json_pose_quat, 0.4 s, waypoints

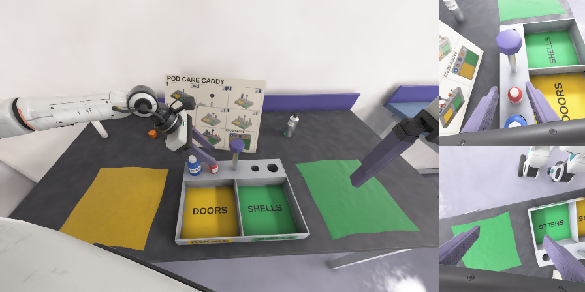R 380 -240 278, 0 0 -100, 0 100 0, 128. L 468 157 131, 25 -53 -81, -91 -42 0, 56. Base. Head 18 46. Camera 147 25 533, 66 21 -72, 31 -95 0
{"right": {"position": [0.380, -0.240, 0.278], "rotation": [0.000, 0.000, -1.000, 0.001], "gripper": 0.128}, "left": {"position": [0.468, 0.157, 0.131], "rotation": [0.163, 0.802, -0.514, 0.257], "gripper": 0.056}, "base": [0.000, 0.000, 0.000], "head": [0.313, 0.804]}

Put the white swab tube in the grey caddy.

{"right": {"position": [0.379, -0.240, 0.279]}, "left": {"position": [0.479, 0.232, 0.174], "rotation": [0.126, 0.867, -0.394, 0.277]}}
